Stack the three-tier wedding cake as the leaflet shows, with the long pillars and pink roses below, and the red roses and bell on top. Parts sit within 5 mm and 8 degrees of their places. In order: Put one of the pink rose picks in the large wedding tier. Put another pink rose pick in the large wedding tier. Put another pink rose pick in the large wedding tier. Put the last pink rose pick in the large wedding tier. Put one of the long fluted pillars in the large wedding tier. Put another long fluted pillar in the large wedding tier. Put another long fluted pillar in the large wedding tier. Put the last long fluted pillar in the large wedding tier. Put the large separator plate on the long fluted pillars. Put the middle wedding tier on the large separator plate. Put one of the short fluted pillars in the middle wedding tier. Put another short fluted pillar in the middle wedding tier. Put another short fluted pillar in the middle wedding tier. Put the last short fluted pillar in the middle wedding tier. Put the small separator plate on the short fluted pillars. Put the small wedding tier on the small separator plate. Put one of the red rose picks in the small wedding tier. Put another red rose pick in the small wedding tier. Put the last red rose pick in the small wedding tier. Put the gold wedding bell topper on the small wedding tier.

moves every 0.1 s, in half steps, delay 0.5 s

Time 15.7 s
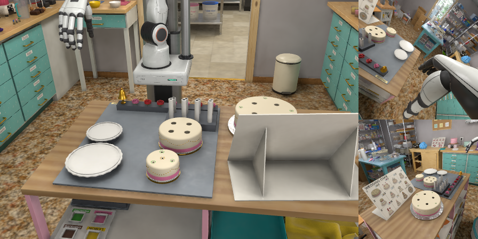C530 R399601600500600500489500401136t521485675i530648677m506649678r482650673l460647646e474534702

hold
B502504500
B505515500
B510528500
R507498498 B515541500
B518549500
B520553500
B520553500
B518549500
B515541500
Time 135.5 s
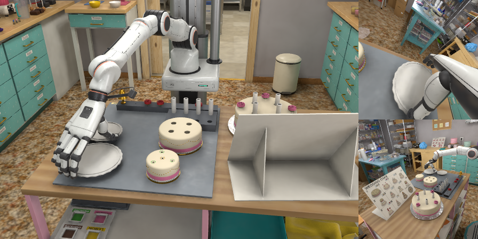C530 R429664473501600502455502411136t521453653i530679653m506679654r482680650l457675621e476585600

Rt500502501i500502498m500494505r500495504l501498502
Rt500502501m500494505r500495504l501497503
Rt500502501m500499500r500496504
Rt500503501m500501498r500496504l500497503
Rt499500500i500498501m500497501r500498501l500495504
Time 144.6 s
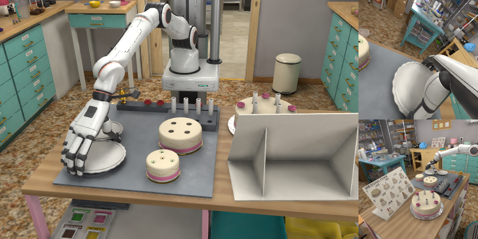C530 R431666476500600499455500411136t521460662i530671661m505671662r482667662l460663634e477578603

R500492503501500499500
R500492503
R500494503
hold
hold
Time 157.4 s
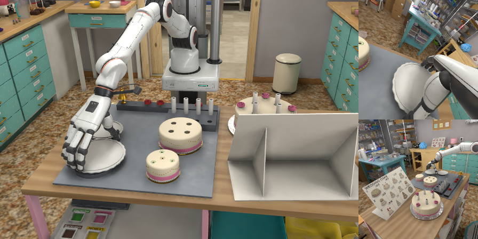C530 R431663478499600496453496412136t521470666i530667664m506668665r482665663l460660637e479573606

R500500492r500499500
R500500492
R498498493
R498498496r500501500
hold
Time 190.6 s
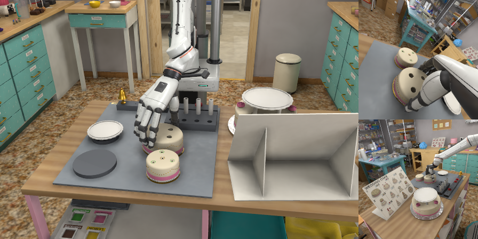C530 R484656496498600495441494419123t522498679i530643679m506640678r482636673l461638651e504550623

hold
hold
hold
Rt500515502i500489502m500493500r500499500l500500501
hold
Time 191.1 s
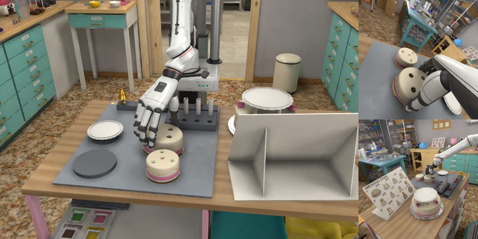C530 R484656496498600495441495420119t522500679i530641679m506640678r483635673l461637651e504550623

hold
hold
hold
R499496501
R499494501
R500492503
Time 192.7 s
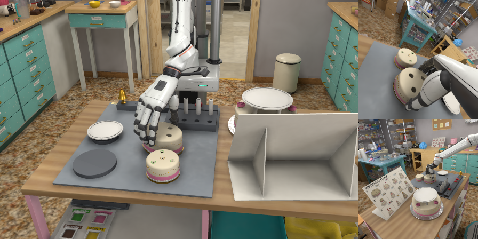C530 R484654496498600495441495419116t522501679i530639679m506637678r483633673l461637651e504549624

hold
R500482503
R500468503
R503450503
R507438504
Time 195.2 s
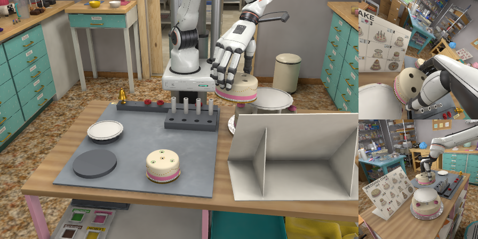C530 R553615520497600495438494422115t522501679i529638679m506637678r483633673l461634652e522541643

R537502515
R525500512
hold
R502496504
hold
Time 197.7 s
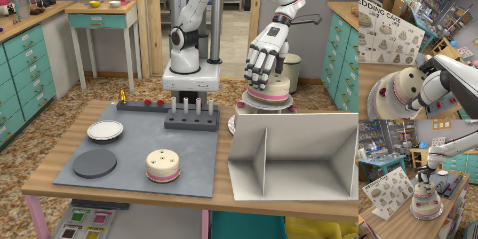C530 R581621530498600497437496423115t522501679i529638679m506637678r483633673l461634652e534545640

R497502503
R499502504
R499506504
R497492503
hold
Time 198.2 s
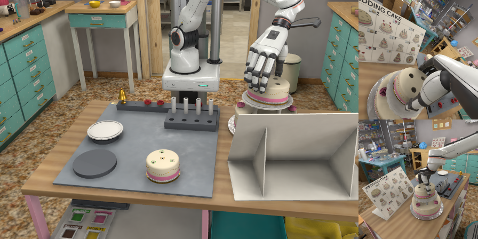C530 R582623529498600497437496423115t522501679i529638679m506637678r483633673l461634652e535546640

R499494501
hold
hold
hold
R497498503t499508501i500495501m500497500l500501500
Rt500501500i500499500m500499500
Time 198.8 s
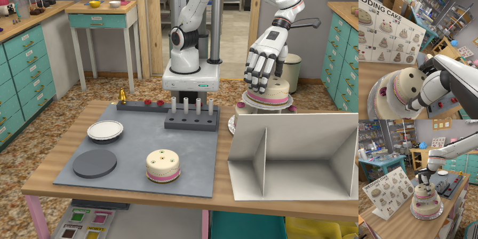C530 R581624530498600497437496423115t522501679i529638679m506637678r483633673l461634652e535546640

Rt500499500i500501500m500501500r500501500
Rt500499500i500502500m500502500r500502500l500501500
Rt500499500i500502500m500502500r500503500l500502499
Rt500500501i500500501m500502500r500503500l500502499
Rt499493499i500503500m500510500r500512500l500509496
Rt499483493i500512495m500517496r500519496l500513493
Rt499477488i500518490m500521491r500520494l500519489
Rt499477486i500519489m500513492r500513494
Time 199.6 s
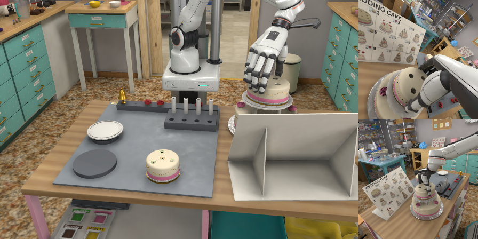C530 R581624530498600497437496423124t522496678i530642678m505640678r483634673l461635652e535546640

Rt500491495i500508494m500505496r500510495
Rt502501500r500505497
Rt502502502l499505496
hold
Rt498501501
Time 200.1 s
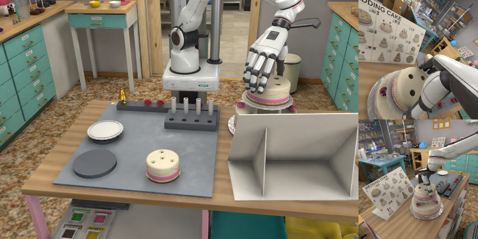C530 R581624530498600497437496423136t522474669i530658673m505660672r482656669l462647646e535546640

Rl499505497
hold
hold
Rt500503501i500497501m500498501r500498501l499496503
Rt500506504i500494504m500495504r500495503l499489507
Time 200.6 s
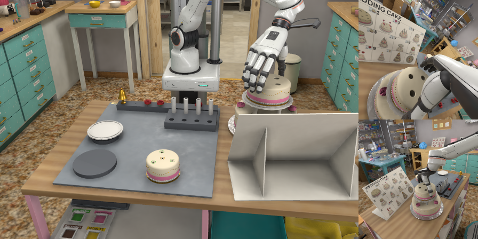C530 R581624530498600497437496423136t523471667i530662669m505662670r482663665l462652642e535546640

hold
Rt500505503i500496503m500495503r500495503
Rt501505502i500494503m500494503r500496503l500499501
Rt501505502i500494503m500494503r500496503
Rt500503502i500495503m500495503r500496503
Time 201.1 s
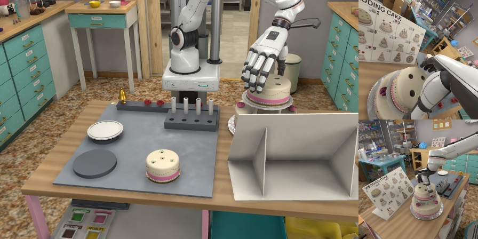C530 R581624530498600497437496423136t521473668i530660669m505661671r482662665l461652642e535546640

Rt500498499i500496502m500495502r500494502l500497502
R499498501i500495502m500495501r500494502l500496502
Ri500499500m500495500r500495501
Rt500499499m500494500r500495500
Rm500494501r500495500
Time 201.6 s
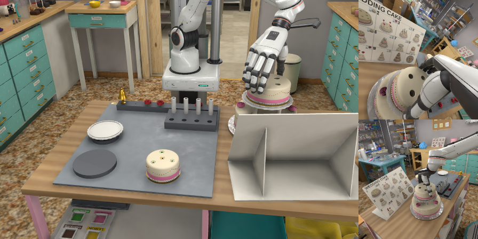C530 R581624530498600497437496423136t521481673i530652675m505652676r482654671l461644648e535546640

Rt500501500m500499500l500503499
Rt500505502i500498501m500499501
Rt500508502i500496501m500498500
hold
Ri500497501
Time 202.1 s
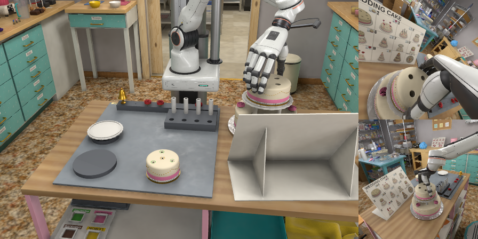C530 R581624530498600497437496423136t521478672i530650676m505645677r483645673l461639650e535546640

hold
Rt500503501m500496501
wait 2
R496496499
R496496496
R494494495
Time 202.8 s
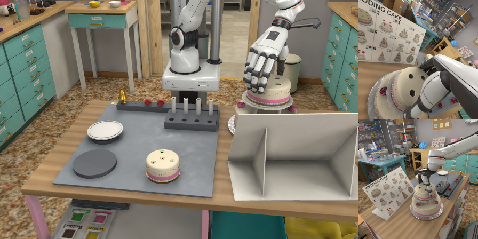C530 R582624530498600497437496423136t522483673i530649676m505645678r483643673l461640649e535546640

R494494495500498500500
R493496496t499503501r500499500
R496498499t499502501l500501499
Rt500501500i500499500m500499500r499500500l500501500
Rt500501500i500501500m500501500r500501500
Rt500500499i500502499m500502500r500502500
Rt500499499i500502499m500502500r501503500l500502499
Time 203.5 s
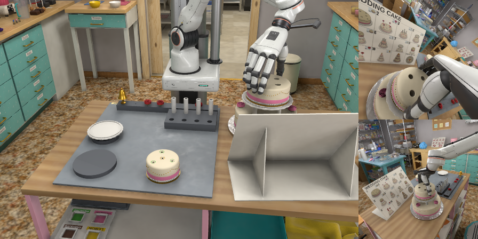C530 R581623528497600497437496422136t522483673i529648677m505644678r483643673l461640649e535546639

Rt500498498i500502498m500503500r500504500l500502499
R497500503t500495497i500501497m500507497r500508499l500505497
Rt501489493i500515491m500514492r500514494l500509494
Rt501489494i500516490m500513492r500515492l499517489
Rt498496497i500511494
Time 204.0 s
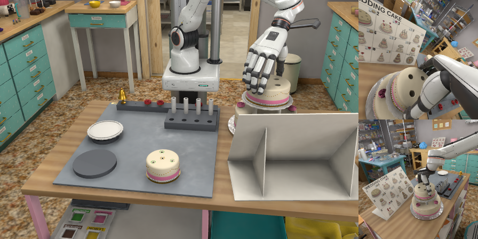C530 R581624528497600497437496422136t522481673i530650676m505646678r482644673l461641649e535546639

Rt501501501
Rt498503503
Ri500499501
Rt501501500
Rt501501500
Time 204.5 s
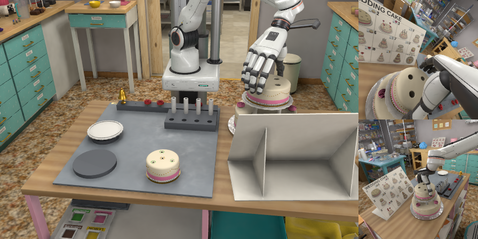C530 R580624528497600496437496422136t523469666i529660670m505659671r483658668l461652642e535546639

hold
hold
R499498501
Rt500499500
hold
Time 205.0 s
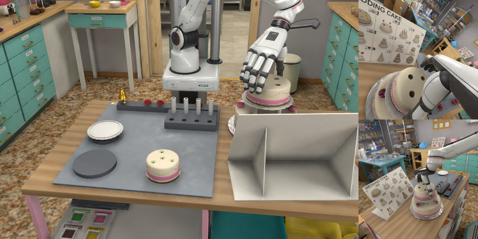C530 R580624528497600497437496422136t522471668i529662669m505662670r483663665l460659637e535546639

hold
R499486501
R499472501
R499454501
R499448504
R500454503
R499468501
R499484501
hold
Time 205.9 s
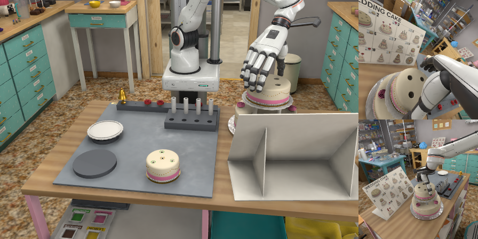C530 R581621528497600497437496422136t522471668i529662669m505662670r483663665l460659637e535546639

R497498503
hold
hold
Rt500501501i501498502m501499501r500497501
Rt500505504i502494505m502496503r499473503l501489507
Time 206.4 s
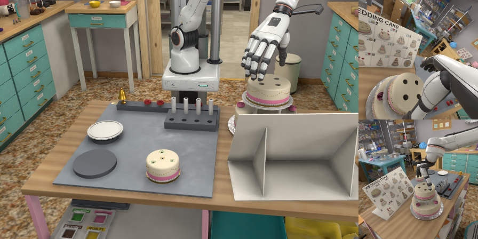C530 R581611528497600497437496422136t522471668i529662669m505662670r483663665l460659637e534545640

Rt500510506i503487507m503492505r500419487l504444515
Rt500514507i503486507m503489507r503402446l509405487
Rt500509504i502493503m502491505r504430429l508414447
Rr503475446l505455437
Rl502491462
Rr500500494l500500485
R496498502t500503501i501500500m500496501l501501494
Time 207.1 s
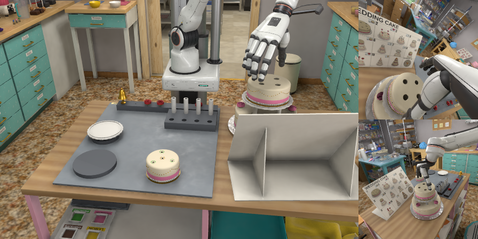C530 R581611528497600497437496422136t521475671i531656674m507658673r482627667l461641649e534545640

R483494506500494500500t500508501i501495499m500491500
R465492514501488499500t500511501i500492499m500488500
R437490524501480499500t500511501i500493499m500489500
R417494532501474499500t500512500i500491499m500488500
R405504535501470499500t500512500i500488500m500488500
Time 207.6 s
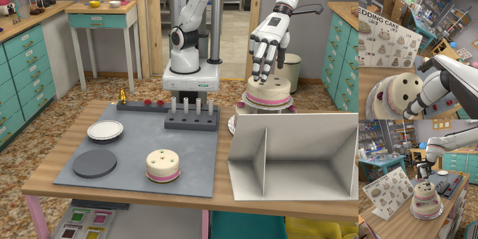C530 R581611528497600497437496422136t521484675i533644679m509649678r486557595l469554588e534545640

R401518537501468499500t500511500i500488500m500488500
R404534534501468499500t500511500i500488500m500488500
R407544534501470499500t500511500i500488500m500488500
R412554531500472500500t500510500i500488500m500488500
R415558531500474500500t500509500i500488500m500488500
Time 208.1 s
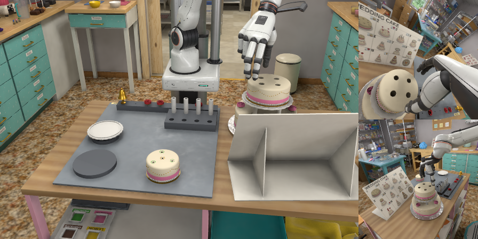C530 R569611532498600498450497414114t521499677i534633678m509634678r486557594l470555585e523539650

R419556529503476500500t500510500i500488500m500488500
R428550526503478500500t500510500i500488500m500488500
R444538520500484500500t500510500i500488500m500488500
R464524513500490500500t500510500i500490500m500489500
R482510508t500511500i500495500m500495500
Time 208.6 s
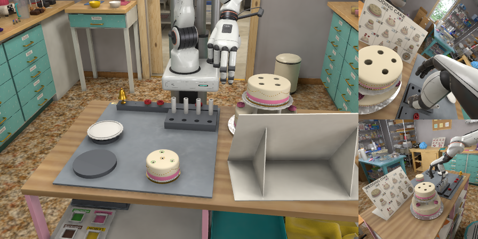C530 R543621541499600499478499402076t521517677i534613678m509614678r486557594l470555585e508533668

Rt500511500i500497500m500496500
R499500501499500501500t500502499i500497499m500497499r500500499l500501499
Rt500501500i500499500m500498500r501500500
Rt500501500
Rt500507499i500499500m500499500r500500498l501500499
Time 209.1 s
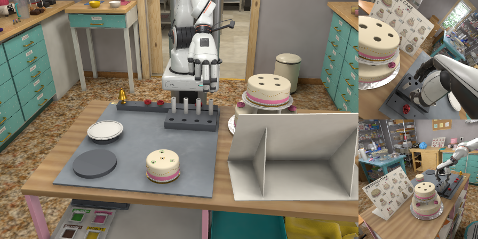C530 R527633547500600500497500400042t521531677i534594678m509595678r486557594l470555585e506533675

Rt500501500i500501500m500501500r499500500l501500500
R500498500t500501500i500500501
Ri500501500m500501500r500500501l500500501
R500500500
hold
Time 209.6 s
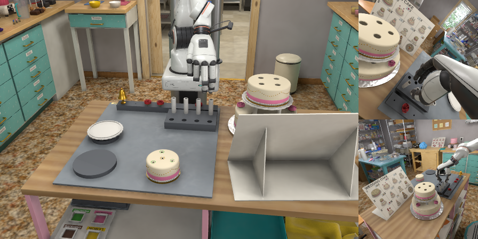C530 R526634547499600500497500400031t521539677i534591678m509591678r486557594l470556584e506533675

hold
hold
hold
hold
hold
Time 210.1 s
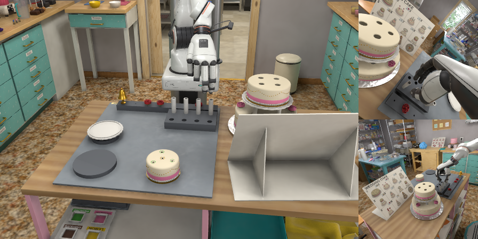C530 R526634547499600500497500400028t521542677i534591678m509591678r486557594l470556585e506533675

R504508496
R511518491
R514532488
R514540488
R508544494
R503538500
R499526501499500499500
R499518501
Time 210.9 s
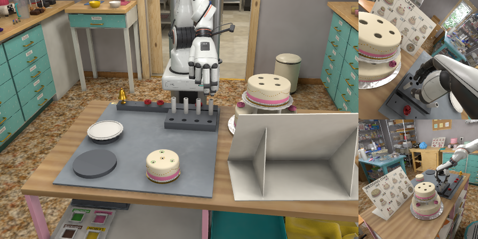C530 R528637545499600500497500400028t521542677i534591678m509591678r486557594l470556585e506533673

R497510503
hold
R499498501
Rt500503500i500498500m500497500
Rt500505500i500496500m500495500
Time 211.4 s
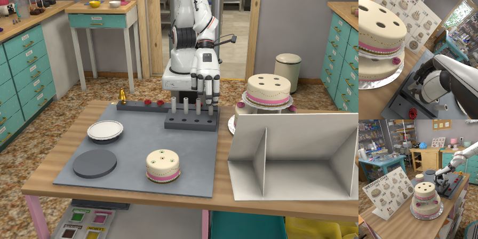C530 R530647544500600500497500400028t521542677i534591678m509591678r486557594l470556585e507533666

Ri500496500
Rt500504500i500496500m500495500
Rt500504500i500496500m500495500
Rt500504500i500496500m500495500
Rt500504500i500496500m500495500
Rt500504500i500495500m500495500
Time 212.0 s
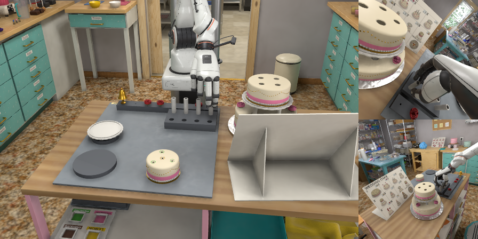C530 R530648544500600500497500400024t522544677i534590678m509589678r486557594l470556585e508534665

Rt499499500i500495500m500499500
Rt500503499i500499500m500499499
Rt500507498i499499499m500498499r500501497l500500497
Rt501511497m500497498r500500496l501500496
Rt500507498r500500496l501501496
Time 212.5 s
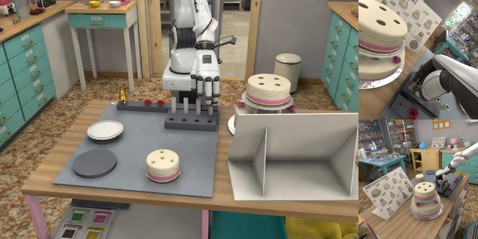C530 R530648544500600500497500400011t522550677i534584678m509582678r486557594l470556585e508534665

Rt500506498i499496498m500496498r500500496l501501496
Rr500500496l501501496
Rr500501496
Ri500497499r500501496l500501497
R499496501
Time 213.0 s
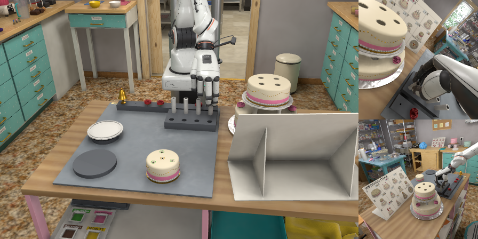C530 R530648544500600500497500400009t522551677i534582678m509580678r486557592l469556583e508534665

R499488501r499501496l500501497
R499478501
R499462501
R499444501r500502498l500501499
R500420500
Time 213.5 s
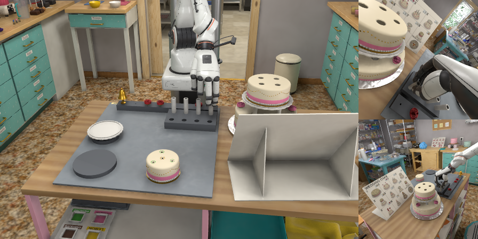C530 R530648544500600500497500400008t522552676i533582677m509580677r486558585l470557577e508534665

R500402500t499507498i499497499l500501499
R503396500t499508498i499496499m499496499r500501499
R508396497t500509497m499495498
R522398491
R536406484
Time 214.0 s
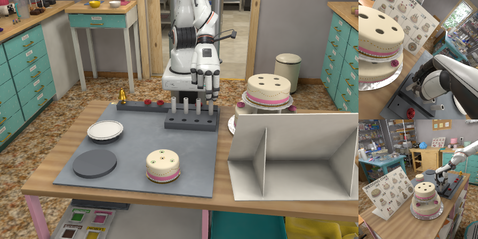C530 R529640544500600499497499400008t522552676i534582677m509580677r486559581l469559574e507533669

R553414478503502500500i499495499r499501499
R567428474
R579442470500502500500
R588454466
R590466466500502500500
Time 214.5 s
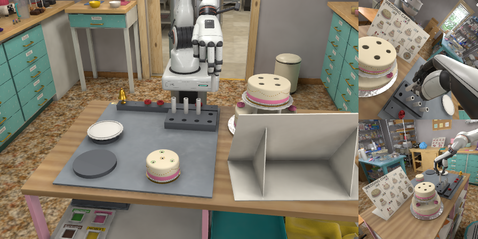C530 R532613543500600499497499400007t522553676i534582678m508580678r486561580l469560573e505533676

R592478465
R595492465
R593504463499502499500
R588516466
R578522471t499508498
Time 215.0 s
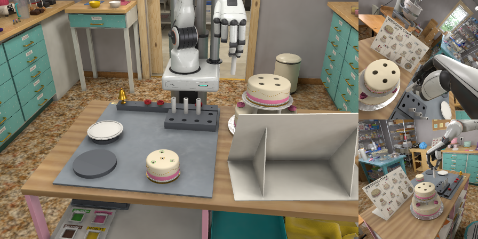C530 R551594535499600500495500400006t522553676i534582678m508580678r485561579l469560573e510534665

R556520480
R532514489
R513506495
R503500500500502497500t499507498i499496499m500496499
Rt499505499i499497499m500497499
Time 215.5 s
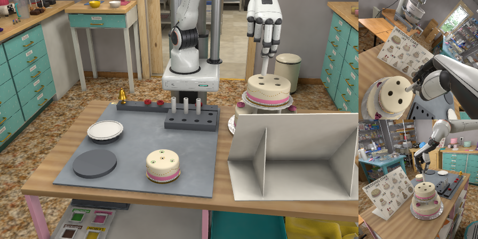C530 R577593525499600500493500400006t522553676i534582678m508580678r485561579l469560573e522539647

R497498503499500499500
hold
R497496503t499506498
hold
hold
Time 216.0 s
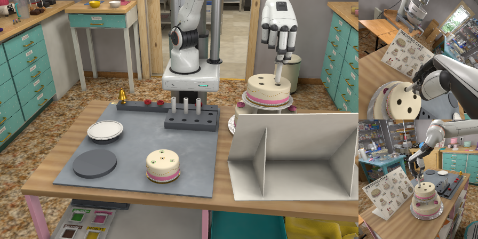C530 R586597522499600501493501400007t522552676i534581678m508580678r485561579l469560573e528543641

hold
R496496504
hold
hold
hold
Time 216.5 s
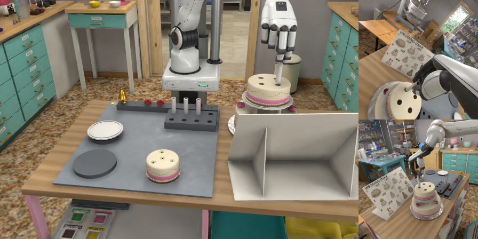C530 R586597522500600500493500400007t522552676i533581678m508580678r485561579l469560573e527542642

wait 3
R499500501
R499504499
R499506499
R497508500
R497508500497500500500
R497508500
R499506501
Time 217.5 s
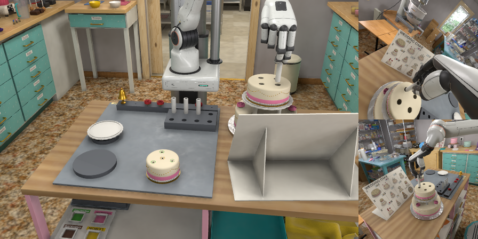C530 R586597522500600500493500400007t522552676i533581678m508580678r485561579l469560573e527542642

R497506503
R497510503
R499512501t499507498i500497499
R499496501t499509497i499496498m500496498
hold
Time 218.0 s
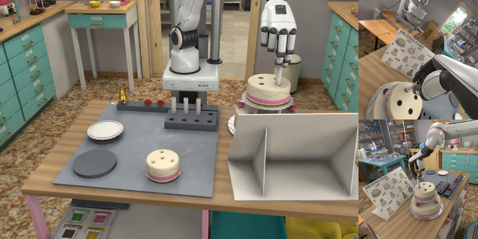C530 R586600521500600499493499400007t522552676i533581678m508580678r485561579l469560573e527542642

hold
hold
Rt499508498
hold
R497496503t499505498i500497499m500497499
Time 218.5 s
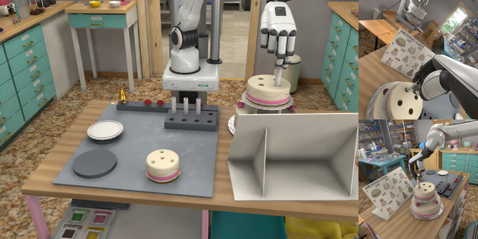C530 R586601521500600499493499400007t521552676i534581678m508579678r485561579l469560573e527542642

R497490503
R496484504t499506498
R496482504t499506499
R496484504
R497490503
hold
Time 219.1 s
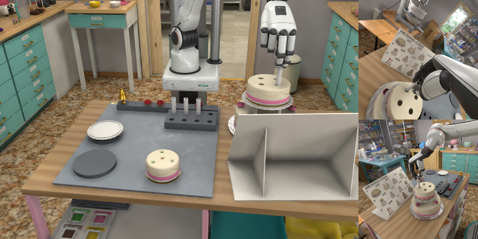C530 R586600521500600499493499400007t521552676i533581677m508579677r485561579l469560573e527542642

hold
hold
hold
hold
hold
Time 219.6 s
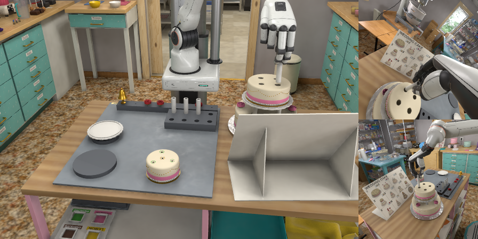C530 R586597521500600499493499400007t521552677i534581677m509580678r485561579l469560573e527542642

R500500503501500501500
R500502503503500503500
R501502501503500503500
R501500501502500504500
R501500501502500504500
R500504503
R499506501501500501500
R497508503
R499508501t500506498r500500501
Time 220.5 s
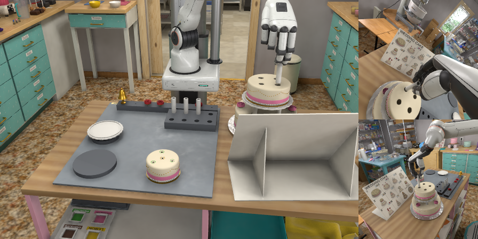C530 R586598521498600501493501400007t521552677i534581677m509580678r485561579l469560573e528543641

R497508503
R497510503
R497506503
hold
hold
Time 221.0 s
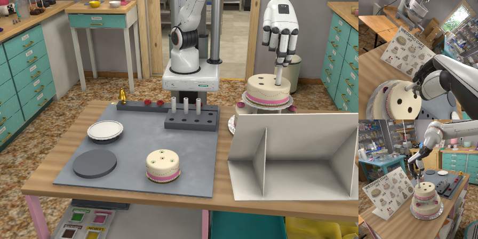C530 R586600521496600502492502400007t521552677i534581677m509580678r485561579l469560573e529544639

R499512501
R499526501
R497542503
R497550503
R497544503
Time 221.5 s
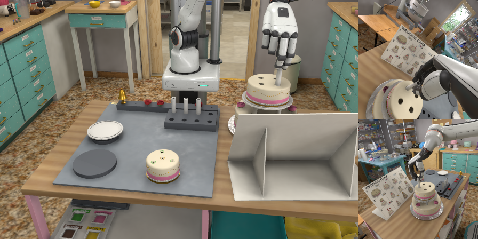C530 R586602521496600502492502400007t521552676i534581677m509580678r486561580l469560573e529544639

R497530503t501505499i499498500m500497499
R497512503t500502500i500499500m500499500
Rt500499500i500501500m500501500
Rt499499500m500502500
Rt500498500i500502500m500502500
